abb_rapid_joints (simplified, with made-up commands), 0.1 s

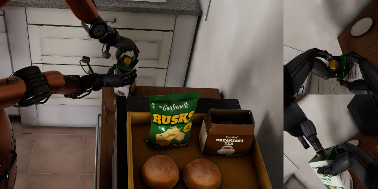R joints -35 110 17 45 14 -62 46, 554 352 1024, 55 84 -6, 84 -54 4, 58, tips 16 3 105, 16 74 105, 2 74 105, -9 73 102. L joints -3 43 -30 106 8 -15 -11, 555 356 1061, 8 11 -99, -95 -31 -11, 32, tips 12 -17 104, 20 -61 105, 6 -61 105, -8 -34 55. Torso joints 293. Camera 463 -847 2019, 10 73 -68, 99 -5 9
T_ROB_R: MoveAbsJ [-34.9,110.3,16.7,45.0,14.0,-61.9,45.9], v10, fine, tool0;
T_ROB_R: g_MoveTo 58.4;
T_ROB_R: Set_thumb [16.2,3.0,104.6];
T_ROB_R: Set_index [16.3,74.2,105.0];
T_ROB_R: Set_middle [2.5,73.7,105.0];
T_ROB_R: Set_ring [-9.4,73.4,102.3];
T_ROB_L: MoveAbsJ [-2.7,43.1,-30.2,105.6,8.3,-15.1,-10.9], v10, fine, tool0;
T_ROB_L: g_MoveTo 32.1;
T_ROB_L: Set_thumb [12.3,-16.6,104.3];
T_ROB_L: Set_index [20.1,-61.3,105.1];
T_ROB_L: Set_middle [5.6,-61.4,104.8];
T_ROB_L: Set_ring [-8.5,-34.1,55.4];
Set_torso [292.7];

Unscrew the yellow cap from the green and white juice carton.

T_ROB_R: MoveAbsJ [-34.7,110.5,16.7,45.2,14.2,-61.7,45.7], v30, fine, tool0;
T_ROB_R: g_MoveTo 43.5;
T_ROB_R: Set_thumb [14.3,51.0,91.5];
T_ROB_R: Set_index [16.5,48.3,101.1];
T_ROB_R: Set_middle [3.5,60.3,102.3];
T_ROB_R: Set_ring [-8.9,67.9,102.0];
T_ROB_L: MoveAbsJ [-2.6,43.3,-30.1,105.5,8.3,-15.3,-10.8], v10, fine, tool0;
T_ROB_L: g_MoveTo 8.1;
T_ROB_L: Set_thumb [14.3,-39.1,97.8];
T_ROB_L: Set_index [18.7,-50.9,102.6];
T_ROB_L: Set_middle [4.6,-52.0,101.8];
T_ROB_L: Set_ring [-8.5,-34.1,53.4];
